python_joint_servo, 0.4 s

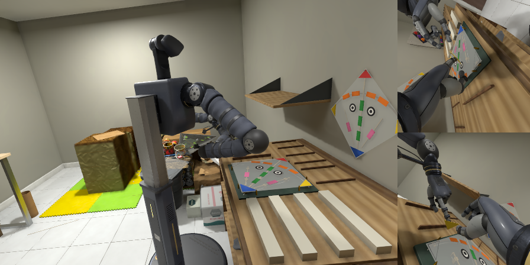R joints -15 60 -75 135 -89 -87 106, 281 -212 1017, 76 -6 -64, 64 -5 77, 14, tips 15 26 125, 15 68 126, 7 44 74, -10 40 66, -22 40 59. L joints 57 16 -87 95 76 -42 -74, 421 -143 966, 42 -37 -83, 67 74 1, 0, tips 33 -78 95, 27 -144 97, 5 -41 64, -10 -37 61, -22 -37 55. Torso joints 842. Base. Camera -640 -823 1427, 71 65 -27, 65 -76 -11
right.servo_j([-0.262, 1.049, -1.301, 2.364, -1.561, -1.510, 1.846])
right.gripper.move(0.014)
right.move_thumb(0.015, 0.026, 0.125)
right.move_index(0.015, 0.068, 0.126)
right.move_middle(0.007, 0.044, 0.074)
right.move_ring(-0.010, 0.040, 0.066)
right.move_little(-0.022, 0.040, 0.059)
left.servo_j([0.991, 0.278, -1.512, 1.651, 1.333, -0.725, -1.298])
left.gripper.move(0.000)
left.move_thumb(0.033, -0.078, 0.095)
left.move_index(0.027, -0.144, 0.097)
left.move_middle(0.005, -0.041, 0.064)
left.move_ring(-0.010, -0.037, 0.061)
left.move_little(-0.022, -0.037, 0.055)
torso.move(0.842)
base.move(0.000, 0.000, 0.000)

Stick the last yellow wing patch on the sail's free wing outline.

right.servo_j([-0.244, 1.033, -1.263, 2.393, -1.428, -1.503, 1.874])
right.move_thumb(0.015, 0.026, 0.124)
right.move_index(0.015, 0.067, 0.126)
right.move_little(-0.021, 0.040, 0.059)
left.servo_j([0.991, 0.278, -1.513, 1.650, 1.333, -0.724, -1.300])
